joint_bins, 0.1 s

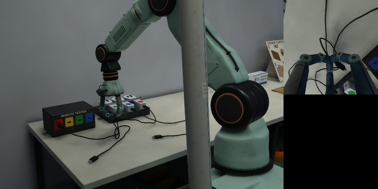R joints -11 30 92 0 58 10, 470 98 87, -16 -1 -99, 99 2 -16, 0, tips 0 -7 132, 7 1 133, -7 1 133. Torso joints 258. Base. Camera -528 681 525, 78 -56 -29, -58 -82 1

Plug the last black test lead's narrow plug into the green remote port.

135 129 127 128 128 121 55 128 128 128 128 128 128 128 128 128 128 128 128 128
